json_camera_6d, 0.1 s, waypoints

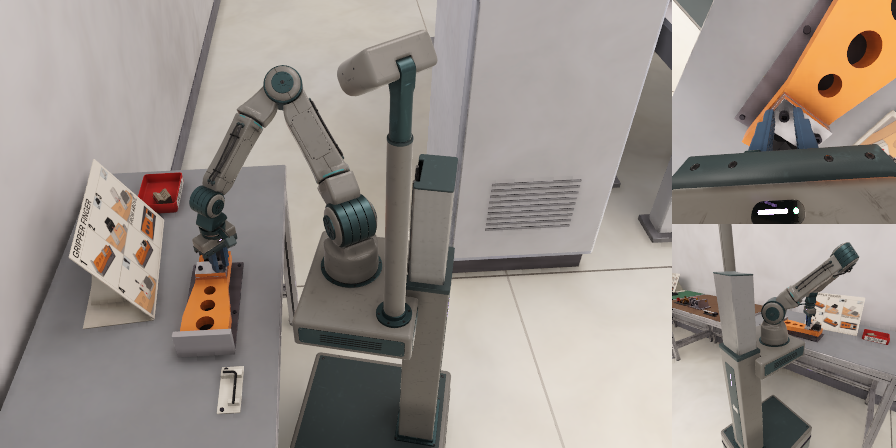R -318 112 1798, 3 75 66, -70 49 -52, 22. Base. Camera 1356, -4 -75 -66
{"arm": {"position": [-0.318, 0.112, 1.798], "rotation": [0.713, 0.445, -0.541, -0.700, 0.488, -0.521], "gripper": 0.022}, "base": [0.000, 0.000, 0.000]}

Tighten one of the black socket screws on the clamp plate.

{"arm": {"position": [-0.318, 0.111, 1.798], "rotation": [0.706, 0.453, -0.544, -0.707, 0.487, -0.512], "gripper": 0.000}, "base": [0.000, 0.000, 0.001]}
